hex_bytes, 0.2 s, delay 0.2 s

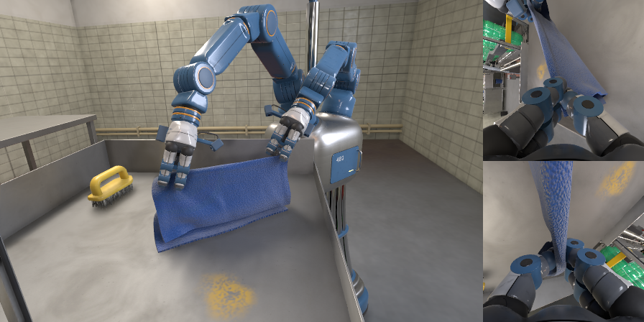R -152 214 538, -22 85 -47, 29 -40 -87, 0, tips 0 -13 116, 16 7 119, -17 7 119. L 79 199 644, -54 64 -54, 3 66 75, 0, tips 0 3 115, 17 -5 118, -20 -10 120. Camera 1275, -1 32 95, 100 4 0

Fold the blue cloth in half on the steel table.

7E878E7CA800800800FFF80080080080080080080080080083E8407DA800800800FFF800800800800800800800800800
